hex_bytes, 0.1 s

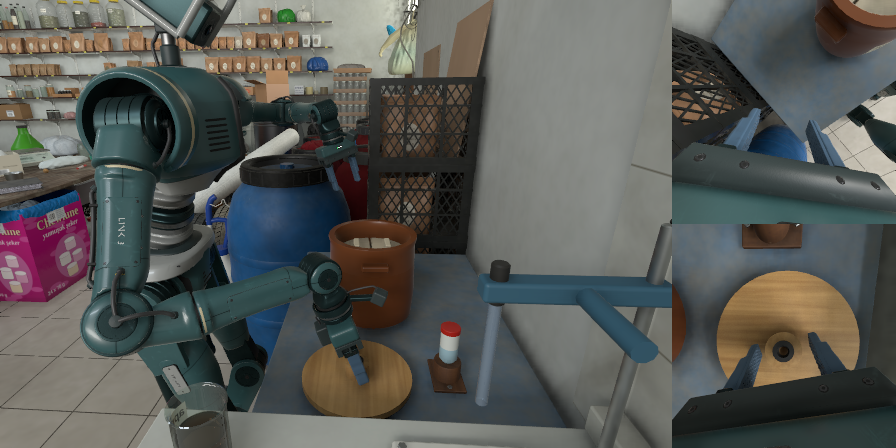R 35 496 603, 32 95 6, 18 0 -98, 66. L 27 265 1121, 29 96 1, -84 26 -48, 65. Base. Camera 542, 0 33 94, 100 1 0

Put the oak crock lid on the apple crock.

800800800800800800676800800800800800800695800800800
